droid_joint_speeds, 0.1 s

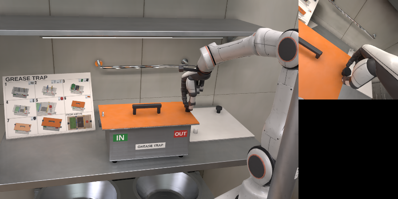R joints 13 -8 120 -21 36 8, 571 -118 225, 1 0 -100, 92 -38 1, 25, tips 19 34 177, 23 96 179, 10 64 99, -14 59 88, -31 57 79. Torso joints 518. Base. Camera -352 786 761, 74 -55 -38, -58 -81 5

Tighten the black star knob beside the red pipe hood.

[0.00, 0.00, 0.00, 0.00, 0.00, 0.00, 0.89, -0.065, 0.053, 0.000, 0.065, -0.052, 0.000, 0.000, 0.000, 0.000, 0.000, 0.000, 0.000, 0.000, 0.000, 0.000, 0.000, 0.000, 0.000, 0.00]
